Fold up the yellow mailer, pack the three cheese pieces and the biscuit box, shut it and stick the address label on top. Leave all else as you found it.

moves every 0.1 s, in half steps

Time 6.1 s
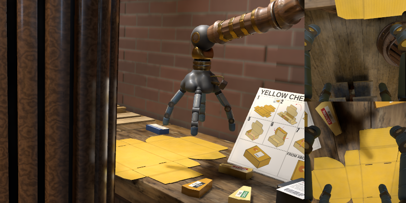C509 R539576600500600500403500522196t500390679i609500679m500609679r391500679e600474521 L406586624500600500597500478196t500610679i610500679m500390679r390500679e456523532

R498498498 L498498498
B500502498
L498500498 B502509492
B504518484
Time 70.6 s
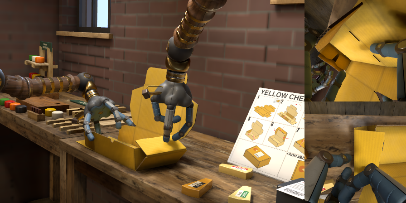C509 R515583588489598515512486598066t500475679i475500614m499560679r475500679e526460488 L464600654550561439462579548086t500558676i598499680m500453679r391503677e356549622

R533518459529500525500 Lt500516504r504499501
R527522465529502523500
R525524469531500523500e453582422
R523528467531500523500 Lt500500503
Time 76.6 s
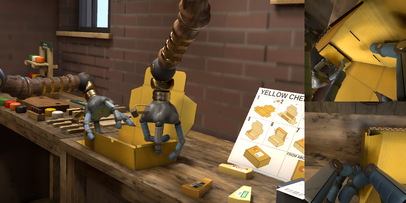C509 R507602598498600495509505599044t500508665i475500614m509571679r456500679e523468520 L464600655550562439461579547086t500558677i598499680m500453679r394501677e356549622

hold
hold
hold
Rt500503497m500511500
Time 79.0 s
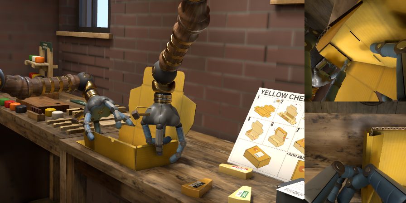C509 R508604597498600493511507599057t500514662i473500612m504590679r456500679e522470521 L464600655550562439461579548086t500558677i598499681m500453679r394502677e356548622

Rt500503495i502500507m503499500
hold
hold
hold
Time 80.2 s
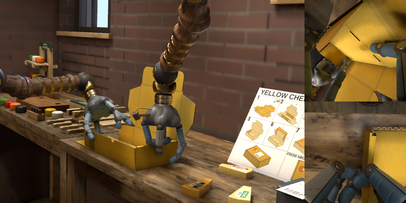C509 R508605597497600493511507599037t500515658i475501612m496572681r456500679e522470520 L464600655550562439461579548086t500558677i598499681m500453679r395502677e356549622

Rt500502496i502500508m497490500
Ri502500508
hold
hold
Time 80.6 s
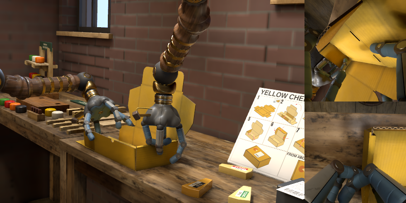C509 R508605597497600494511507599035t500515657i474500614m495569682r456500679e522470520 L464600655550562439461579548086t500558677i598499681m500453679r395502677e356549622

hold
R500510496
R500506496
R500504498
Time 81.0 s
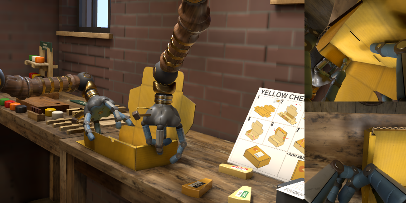C509 R508605597497600493511507599034t500515657i474500614m495568682r456500679e522470520 L464600655550562439461579548086t500558677i598499681m500453679r395502677e356549622

R498502498t500499503i500500499
Rt500498506i501500498
R498502498t500498507i501500496
hold
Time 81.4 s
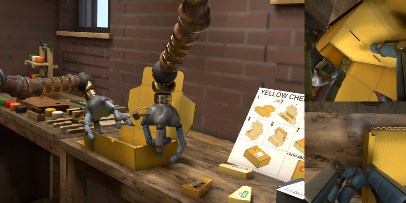C509 R508605597498600493511507599034t500513663i474500612m494566682r456500679e522470521 L464600655550562439461579548086t500558677i598499681m500453679r395502677e356549622

Rt500501499
R500500498t500502496i501501503
Ri501502506
hold
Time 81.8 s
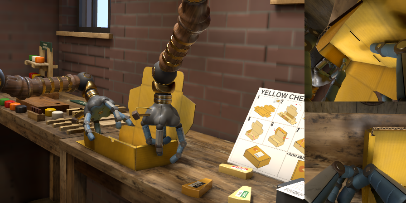C509 R508605597498600493511507599032t500514661i474500611m494565682r456500679e523470521 L464600655550562439461579548086t500558677i598499681m500453679r395502677e356549622

hold
R500506500
R498512500e495508516
R500516498i500499500
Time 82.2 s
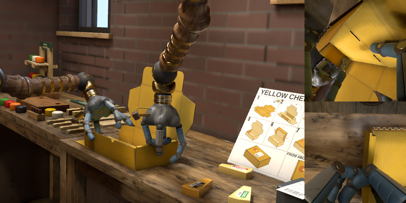C509 R508605597498600493511507599031t500514660i474500613m494565682r456500679e522470521 L464600654550562439461579548086t500558677i598499681m500453679r395502677e356548622

R500520498
R500526496
R502528496t500500498i502500504m499497500
R502532494t500499498i504501506m498495500
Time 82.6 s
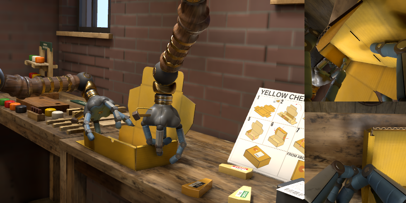C509 R508605597497600494511506599030t500514660i472499611m494564681r456500679e522470521 L464600655550561439461579548086t500558677i598499681m500453679r395502677e356548623

R502534494i504502507
hold
R502536494t500502501i502502504
Rt500503502i504503507
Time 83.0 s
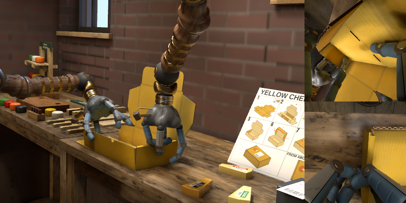C509 R508605598495600495510506599030t500514660i473499611m493563682r456500679e522471520 L464600655550562439461579548086t500558677i598499681m500453679r395502677e356548623

Rt500504501i504504507
Rt500504500
Rt500503498i504505507
Rt500501497
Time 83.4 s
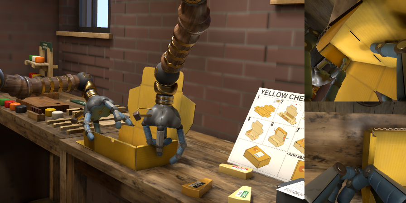C509 R508605597495600495510505599028t500516661i473501612m493564682r456500679e522471519 L464600655550562439461579548086t500558677i598499681m500453679r395502677e357548623

hold
Rt500488511i502499502m500512500
Rt500479517i503498504m500515500
Rt500478517i504496505
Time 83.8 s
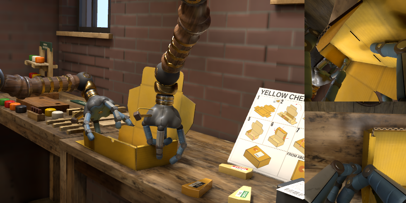C509 R508605598495600495510505599054t500502673i473499610m493575682r456500679e522471519 L464600655550562440461579548086t500558677i598499681m500453679r395502677e356548623

Rt500483510
Rt500486506i504499506m500499500
Rt500488504i504502507m500497500
Rt500488503i504504507m500496500
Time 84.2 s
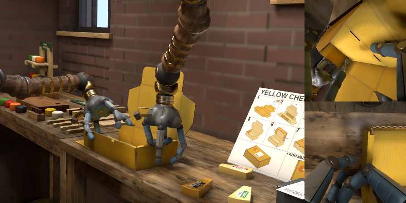C509 R508605598495600494511507599073t500484681i473498610m493577682r456500679e522471520 L464600655550562439461579548086t500558677i598499681m500453679r395502677e356548623

Ri504504507
Rt500493502i504504507
Rt500496502i504505508
hold
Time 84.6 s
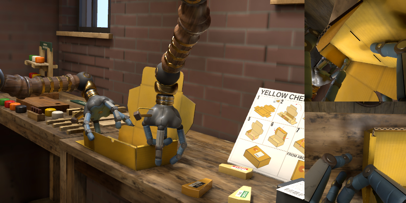C509 R508605597495600495511506599080t500476683i473501611m493575682r456500679e522471520 L464600655550562440461579548087t500559677i598499681m500453679r395502677e357548623

hold
Ri504502507
R500532496i505501506
R498524496i505499506
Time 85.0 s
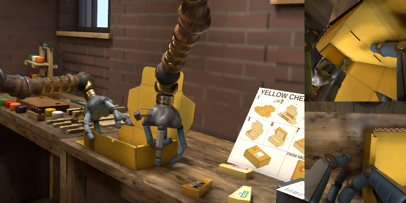C509 R508605597495600495511506599080t500475684i473501612m493575682r456500679e522471519 L464600655550562440461579548087t500559677i598499681m500453679r395502677e356548623

R498516496i505497505
R496508496i505496506 Lt500501502
R494500496i504496506 Lt500501503
R494494496i503496506 Lt500501504
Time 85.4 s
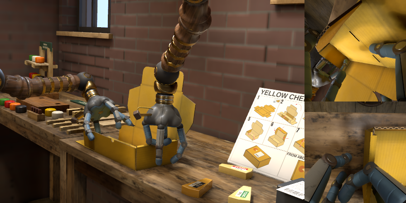C509 R508605597497600493511507599080t500475684i477498615m493575682r456500679e523470520 L464601655550562440460578548083t500555678i598498680m500453679r395500677e356549622

R496492496i501499504e501488514 Lt500504504r505501502
Ri498502500m499499500 Lt500508503i497501501r505502501
R500496498i496504496m498497500 Lt500513501
Rm497496500
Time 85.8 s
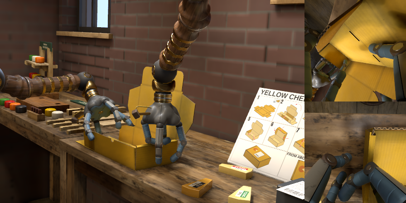C509 R508604597499600493511508599081t500475684i475499616m494576682r456500679e523468521 L464600655550562439461578548084t500556680i598499681m500453679r395501677e356549622

Ri498501497m496495500
Ri500500498m496494500
hold
R498500500
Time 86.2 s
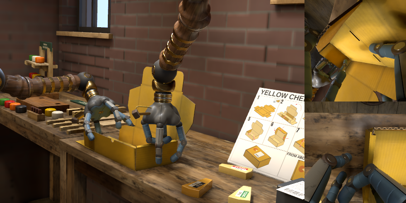C509 R508604597499600492511508599078t500475684i474500613m491573682r456500679e523468521 L464600655550562439461579548084t500556679i598499681m500453679r395502677e356549622

Rm500498499
Rm502500499
R498496498m504502499
R498484498m504504499
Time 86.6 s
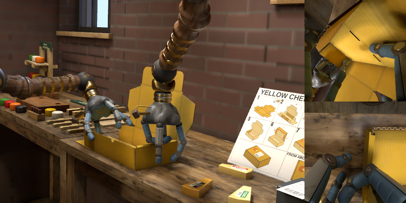C509 R508603597499600492511508599080t500475684i474500613m495575681r456500679e523468521 L464600655550562439461579548084t500556679i598499681m500453679r395502677e356549622

R496470500500500498500m503503500
R492454504500500496500m500502501
R490442506502502492500m496499502e508458504
R488438508504502488500m492495502e506454512
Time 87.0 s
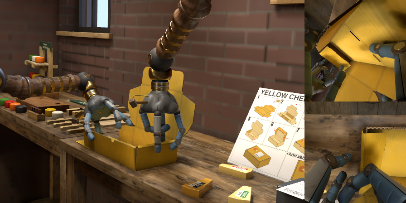C509 R507592598503600494512506599083t500475684i474500613m494578682r456500679e524461521 L464600655550562439461579548084t500556679i598499681m500453679r395502677e356549622

R486446511501500486500m493493501e504460512
R488460508502500490500t500501499m500497499e501474516
R492474506502500494500m504500498
Rt500502498m506504498
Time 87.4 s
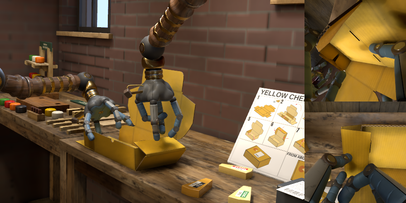C509 R506585600510599495513503599077t500476683i474500613m493573682r456500679e525454522 L464600655550562439461579548084t500556679i598499681m500453679r395502677e356548623

Rt500503498m506504498
R498500498t500503497m505503498
Rm504502498
Lt500519499i503502497r511497502
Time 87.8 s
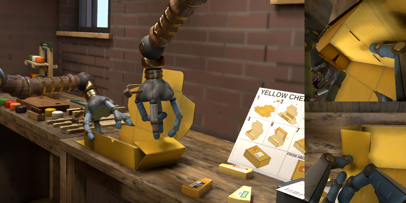C509 R505585600510599495512504599077t500480680i474500613m499577680r456500679e525454522 L464600655550562439461579548084t500556679i598499681m500453679r395502677e356548622

Lt500521500i505503496r515495503
Lt500524501r515493503
Lt500526501i503502497r515492503
Lt500527501i496500499r514492502
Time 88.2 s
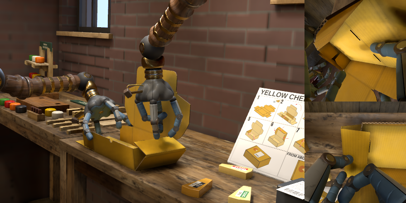C509 R506585600510599495512504599078t500480680i474500613m499577679r456500679e525454522 L464600654550562439461579547087t500559678i603502676m500453679r402498679e356548622

Lt500527501i489498502r514493502
hold
hold
hold
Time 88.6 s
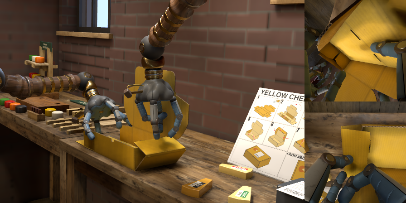C509 R506585600510599495512504599078t500480680i474500613m499577679r456500679e525454522 L464600654550562439461579547088t500560678i596501678m500453679r403496679e356548622

hold
hold
Rt500495499m501486499r506500501
hold
Rm500487499r506500501
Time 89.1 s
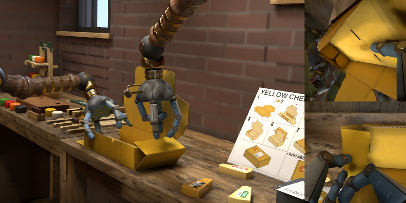C509 R506585600510599495512504599071t500476679i474500613m500566678r460500680e525454522 L464600654550562439461579547088t500560678i596501678m500453679r403496679e356548623

Rm500492500r506500501
Rr506500501
Rr507500500
Rr509500499
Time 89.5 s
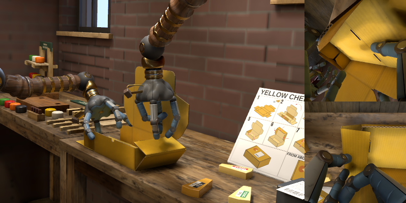C509 R506585600510599495512504599066t500475679i474500613m500560678r467500681e525454522 L464600654550562439461579547088t500560678i596501678m500453679r403496679e356548623

Rr510500498
hold
hold
R506496492504500504500
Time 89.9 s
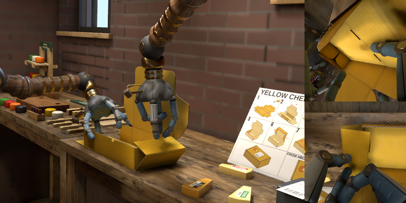C509 R506585600510599496512503599066t500475678i474500613m500560678r475500679e525454522 L464600654550562439461579547088t500560678i596501678m500453679r403496679e356548623

R513494480508500508500
R527492463515500515500
R534490453519498521500
R536494449523498525500e503508376
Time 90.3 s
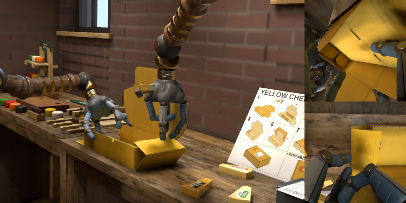C509 R511583592497600507512494599066t500475678i474500613m500560678r476500679e527454505 L464600654550562439461579547088t500560678i596501678m500453679r403496679e356548623

R534502453527500527500e494524378
R532510457527500525500
R531514463529500523500
R527520467529500523500
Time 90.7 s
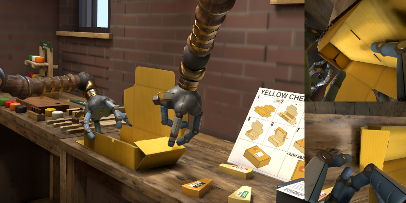C509 R518586583479594527514476596066t500475678i474500613m500560678r476500679e524461479 L464600654550562439461579547088t500560678i596501678m500453679r403496679e356548623

R525524467529500523500
R523526469531500523500
R521526469531500523500
R521526469529500523500
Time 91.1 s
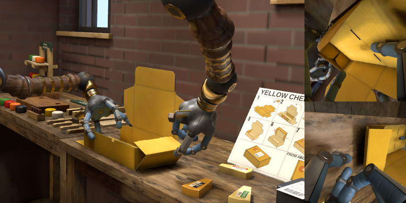C509 R523591577463580547521458588066t500475678i474500613m500560678r476500679e513482461 L464600654550562439461579547088t500560678i596501678m500453679r403496679e356548623

R517528475529500521500
R506534492529500521500e452590506
R490538510527500521500e459582530
R471534535521500515500e467570539
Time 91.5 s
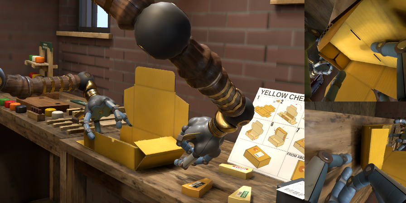C509 R523598577451561562529444578066t500475678i474500613m500560678r476500679e502501461 L464600654550562439461579547088t500560678i596501678m500453679r403496679e357548623

R456526552514500509500e477554539
R452508558e491528528
R458490554e503504518
R460482548e509494514
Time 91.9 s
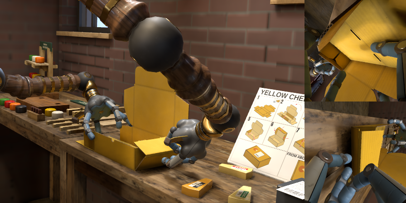C509 R514599589449557564530442576066t500475678i474500613m500560678r476500679e499508466 L464600654550562439461579547088t500560678i596501678m500453679r403496679e357548623

R463482541498500498500
R467484539496500498500
R469484537494500496500
R471488533492500492500r499501499
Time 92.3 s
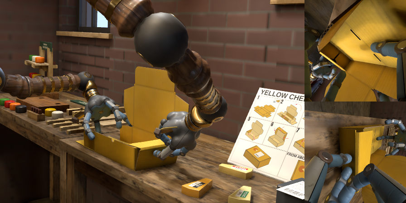C509 R507596597451561562529444578066t500475678i474500613m500560678r475499679e502506469 L464600654550562439460579547088t500560678i596501678m500453679r403496679e357548623

R477490527488500488500r499502499e535460517
R481494521479500485500r499503499e551438528
R485496517475500481500r500504500e560422542
R487498515473500479500r502506501
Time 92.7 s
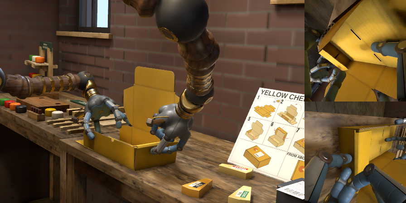C509 R505595600460576552523454586066t500475678i474500613m500560678r474498678e512493474 L464600655550562439460578548089t500561678i596501678m500453679r403496679e356548623

R486500513471498477500r505508500
R486502513471498477500t500501501r506509500
R486504513471498479500
R486506513471498479500e530430607
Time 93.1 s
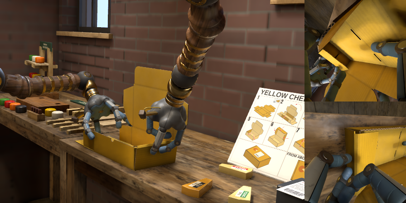C509 R504597601474591533516470594065t500476679i474500613m500560678r476501680e523473490 L464600655550562440460578548089t500561678i596501678m500453679r404496679e356548623

R488508512471498477500t500500499e518452599
R488510512471498477500t500499499r504505498e503486584
R490512508471500477500t500499500r503503498
R494512506471500479500m500499501r501501498
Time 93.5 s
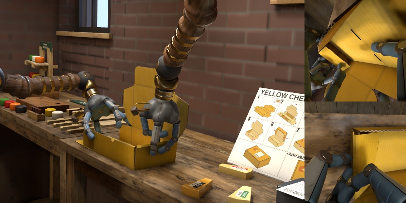C509 R504598601488598516513486598066t500475679i474500613m500560678r477502679e525466509 L464600655550562440460578548089t500561678i596501678m500453679r404496679e356548623

R498514502471498481500r499498498
R500514498475498485500m498498501r497497499
R502516494482500491500m494495502r496497501e489516540
R506516490486502495500m490493501r496498502e491524520
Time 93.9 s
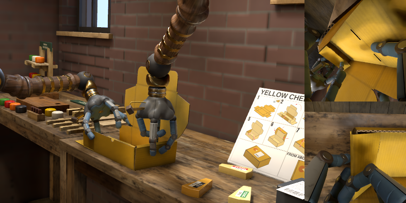C509 R503599603499600502511499599070t500475679i474500613m505564679r474499678e524464521 L464600655550562439460578547089t500561677i595501678m500453679r403495679e356548623

R506514488490502498500m490492501r499500502e493518516
Rm490490500r501501501
Rm490489499r502502500
Rt500508501m495510501r494501500
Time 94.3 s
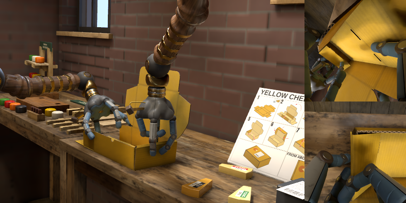C509 R503599602500600502510498599070t500475679i474500613m504564679r474499679e524465521 L464600655550562439460578548089t500561677i595501678m500453679r403495679e356548623

Rt500515495m495514500
Rt500516494r494500499
Rt500519490m494514499r494500499
Rt500517491m494514499r494500499
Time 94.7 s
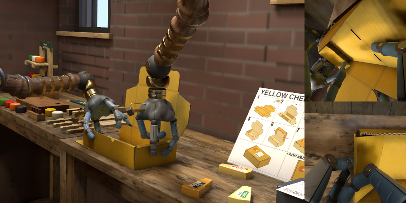C509 R504601601500600500511500599075t500488676i474500613m504583678r467500678e523466521 L464600655550562440460578548089t500561678i595501678m500453679r403496679e357548623

Rm493512499r493500500
Rm493505501r492500501
Rm495495503r492500501
Rt500509495m498491503
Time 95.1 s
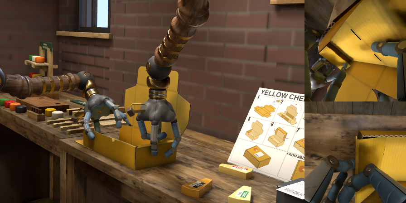C509 R504601600500600499511501599081t500492675i474500613m502592678r458500679e523466521 L464600655550562440460578548089t500561678i595501678m500453679r403496678e356548622

hold
hold
hold
R506504496494502500500
R512508490490502500500
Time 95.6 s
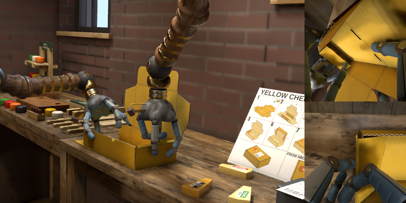C509 R505601600500600499511501599079t500494674i474500613m504592679r456500679e523466521 L464600655550562440460578548089t500561677i595501678m500453679r403496678e356548622

R515512483488502500500
R515518481488502500500t500504497m494490502 Lt500522501i495499501r499507500
R511524484t500502499 Lt500528501i492498502r499510501
R509528486488504500500t500506496m493489503 Li490497502r499510501
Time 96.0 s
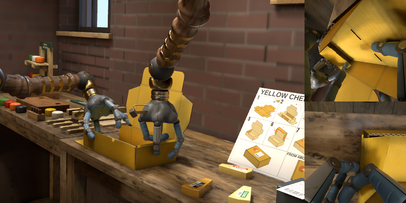C509 R506602599499600498509502600078t500500671i474500613m507597677r456500679e523466520 L464599655550562440461578548090t500562678i594500679m500453679r401502679e356548623

R510530488m493488503 Li489497502r502509501
R508530488e489534518 Lt500528500i489497502r505503501
R506526488t500503498 Li489497502r507497501
Rt500506496
